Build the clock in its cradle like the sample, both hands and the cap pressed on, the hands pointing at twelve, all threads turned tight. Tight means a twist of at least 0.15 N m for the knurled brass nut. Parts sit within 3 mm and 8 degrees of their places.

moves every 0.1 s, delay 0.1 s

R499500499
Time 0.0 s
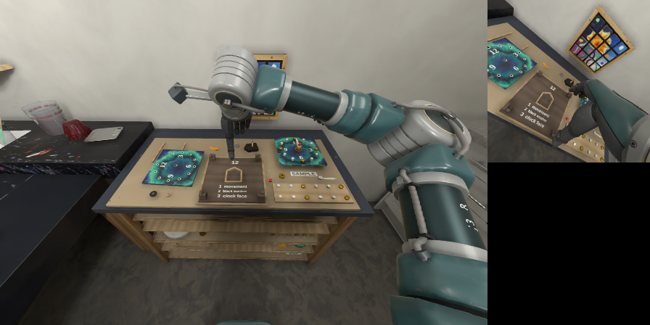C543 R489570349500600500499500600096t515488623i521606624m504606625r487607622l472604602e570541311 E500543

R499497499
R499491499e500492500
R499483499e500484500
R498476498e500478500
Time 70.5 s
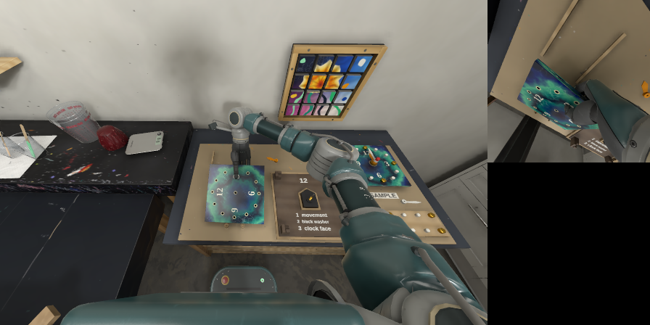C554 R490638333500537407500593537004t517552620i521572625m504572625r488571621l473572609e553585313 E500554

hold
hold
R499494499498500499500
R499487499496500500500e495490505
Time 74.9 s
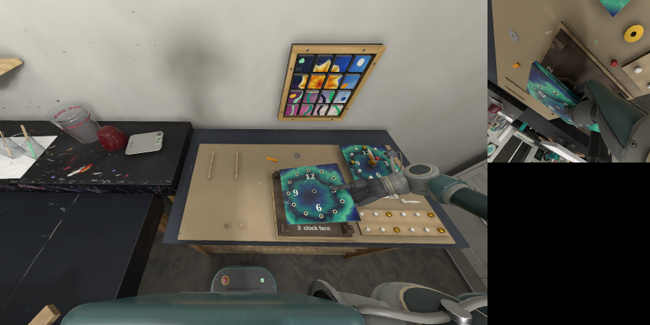C554 R575630316400501499501600508005t516551621i520572625m504571624r487569621l473569609e622560243 E500554

R498504497
R499505498
R499506499500500500500
R499506499
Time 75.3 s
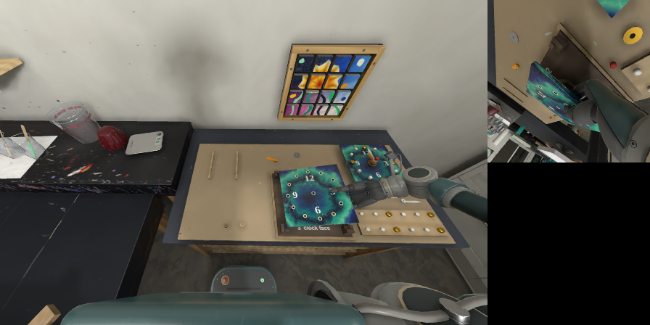C554 R575633315400503499503599512005t516551621i520572625m504571624r487569621l473569609e622559242 E500554

R499506499
R499506499
R499507499
R499506499
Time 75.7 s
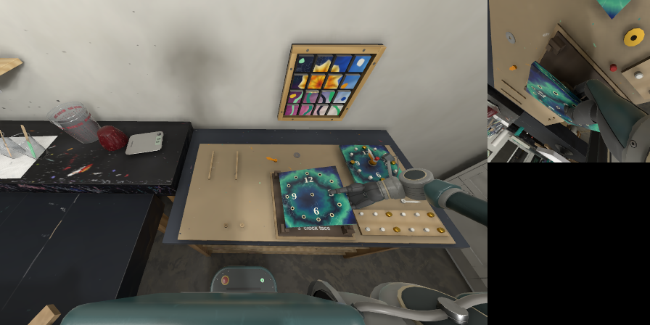C554 R575636315400504498503599512005t516551621i520572625m504570624r487569621l473569609e622561243 E500554

R499503499
hold
R499499499
hold
R499499499
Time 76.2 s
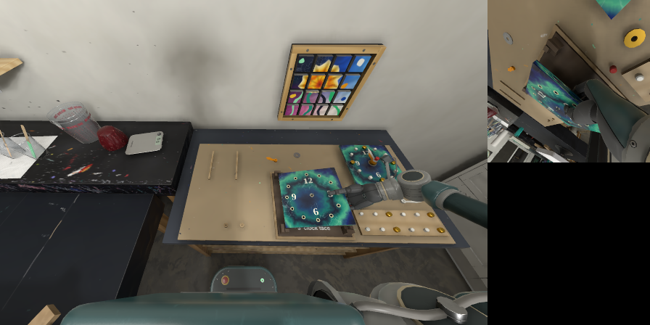C554 R575637315400504499503599512005t516551621i520572625m504570624r487569621l473569609e622562244 E500554

R499500499500500498500
R499501499501500496500
R498502499501500493500
R498503499500500491500
R498503499500500491500
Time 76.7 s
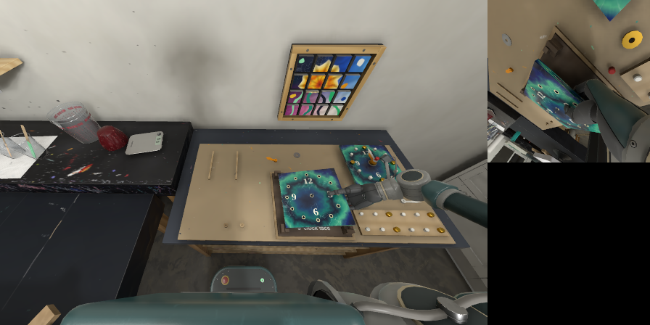C554 R575638315400509498509599512004t517552621i520572625m504571625r487569621l473569609e622561243 E500554

R498504499500500491500t500524484i500479494m500491498r501497500l500499500
R498504499500500492500
R498503499500500495500
R498501499500500497500t500522486m501490497r500495499
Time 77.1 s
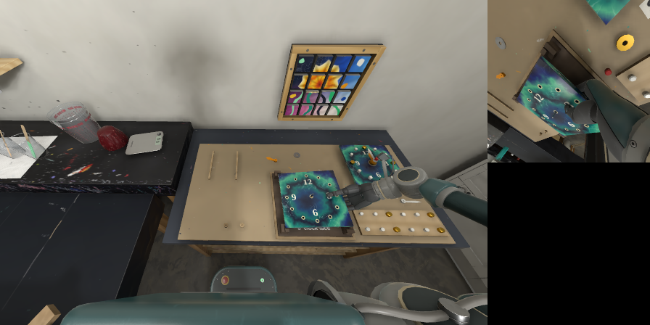C554 R575641315403523498522597512003t516554620i521572625m503571625r487570622l472569609e622560242 E500554

R499501499
hold
hold
hold
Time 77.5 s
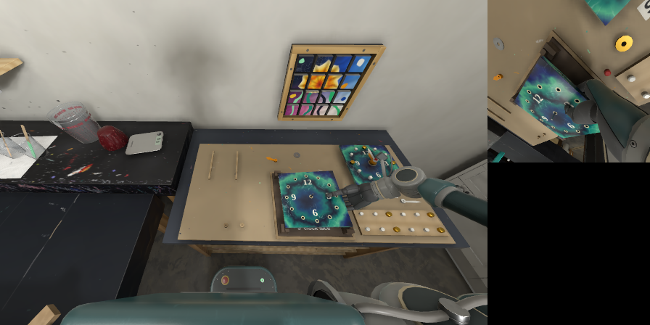C554 R575641315403524498524596512003t516553620i521572625m504571625r487569622l472569609e622560242 E500554

R498501499t499512494i500489498m500495499r500498499l500499500
R498502498t500499500i500499500m500499500r500499500l500499500
Ri500501500m500501500r500501500l500501500
R500500498t500499500i500502500m500502500r500502500l500502500
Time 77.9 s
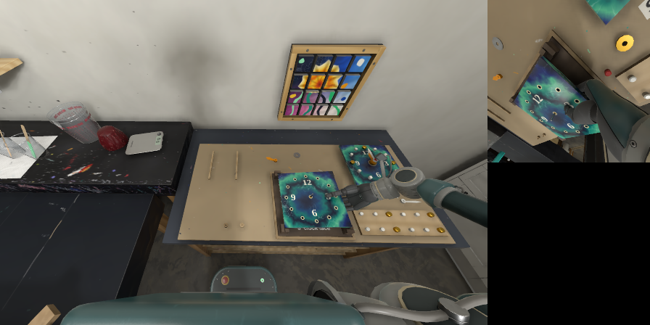C554 R575642315403524498523596512007t516551621i521573625m504571626r487570622l472569610e622560242 E500554

R502500499500500498500t500499500i500502500m500503500r500503500l500503500
R504500499500500497500t500498500i500502500m500503500r500503500l500504500
R506500500500500495500t499485502i500505500m500504500r500504500l500504500
R508501499500500493500t499478503i500505500m500501500r500502500l500501500
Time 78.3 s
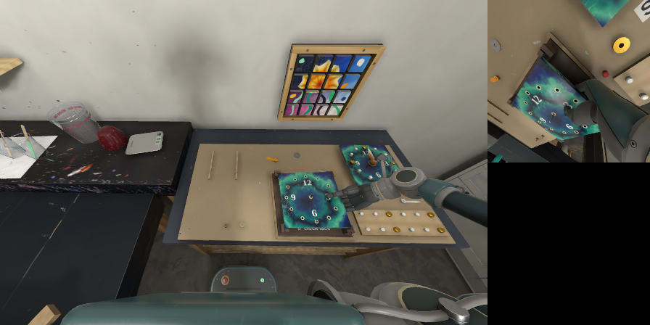C554 R577643315404527498527596512015t516546621i521578625m504575626r487574622l472574610e622560242 E500554

R509503499500500490500t499481503i500504500m500499500r501499500l500499500
R510505499500500487500t500488502i500501500m500497500r501497500
R508506499500500484500i500498500m500496500r500496500l501497500
R507506499500500483500t500497500i500496500m500495500r500497500l501497499
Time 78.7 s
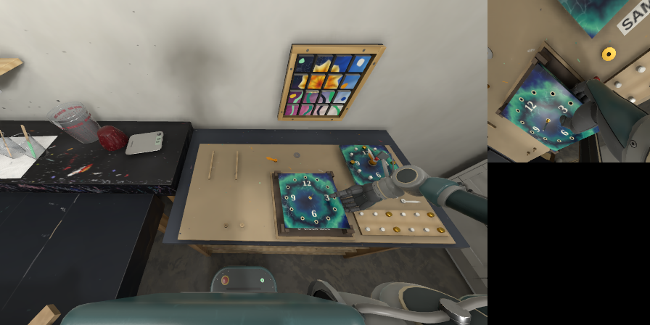C554 R581645315409540498540591512035t515527625i521581625m504574626r488572622l472574610e623559241 E500554

R506504499500500484500i500495500
R506502499500500485500i500495500
R508500499500500486500t500499500i500495500
R511499499499500487500i500495500
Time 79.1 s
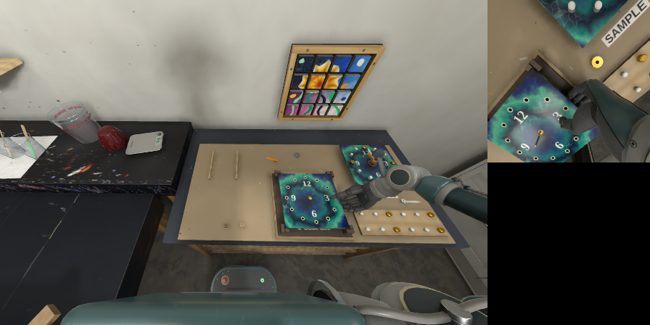C554 R585648315421562498561578512032t515525624i521574626m504569626r488570622l473571609e623557240 E500554

R513496499499500487500i500496500l500500501
R513492499500500486500i500497500
R511484498500500484500
R509478498500500484500
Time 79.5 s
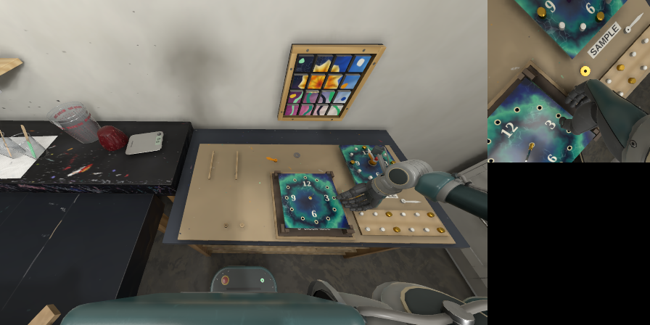C554 R591645315435576498575565512030t515524624i521570626m504569626r488570622l473572610e623556239 E500554

R505483499500500489500
R501493499
hold
hold
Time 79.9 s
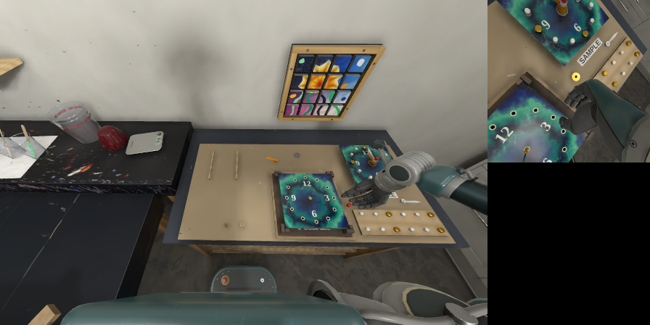C554 R593641315443582498581557512030t515524624i521569625m504569626r488570622l473571610e623555239 E500554

hold
Rt500496501i500505501m500496497r500499500
Rt499485502i498517502m501483486r500487493l501494498
Rt500473500i496526500m502475467r501474476l504478489
Rt500470498i495528497m502482462r502473456l506469470
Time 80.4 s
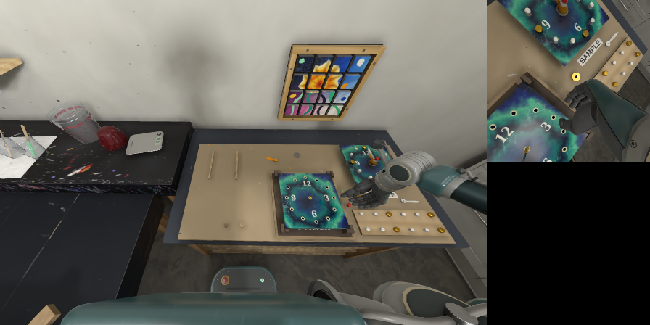C554 R593641315443582498581557512035t515519626i520577627m504562620r488566620l473570609e623555239 E500554

Rt501478497i497519497m501493467r500485459l504477461
Rm501500483r501497473l501492466
Rm500500492r501500491l500499481
hold
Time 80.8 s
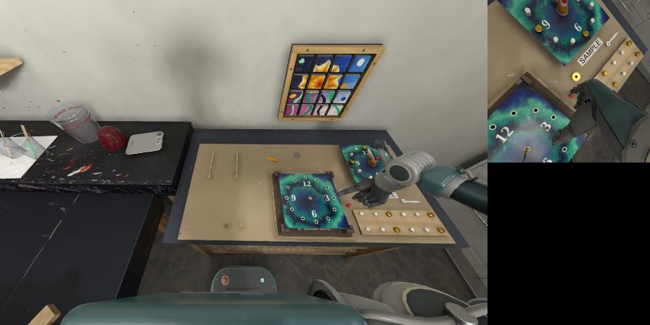C554 R593641315443582498581557512071t515488623i516604624m506544576r489539569l478539564e623555239 E500554

R498499501500499500500t499502501i499497501r500501497l501500497
R495497507501493498500t499508501i499492501r500501497
R491494516501487496500t500513501i500488501
R487491523502480494500t500513501i500488497
